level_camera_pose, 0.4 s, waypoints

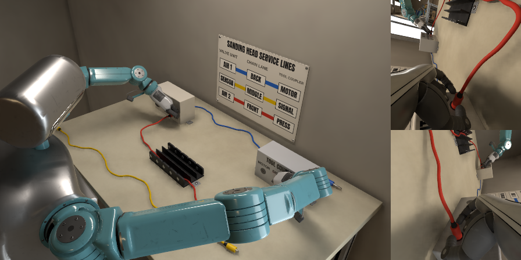R 289 741 748, 40 85 35, -65 0 76, 15, tips 18 25 107, 17 68 108, 6 43 69. L -95 738 1208, 40 85 35, -66 0 75, 16, tips 18 -25 107, 18 -69 108, 6 -44 69. Base. Camera 774, 0 56 83, 100 0 0
R572685437540585535435500576015t500500500i500500500m500500500 L476684552540585535434500575016t500500500i500500500m500500500 B500500500

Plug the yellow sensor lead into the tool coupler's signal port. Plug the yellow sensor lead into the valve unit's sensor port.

R572684437541584535435500576015t500501499m500500505 L476683551540585535434500575014t500499500i500501500m500500505
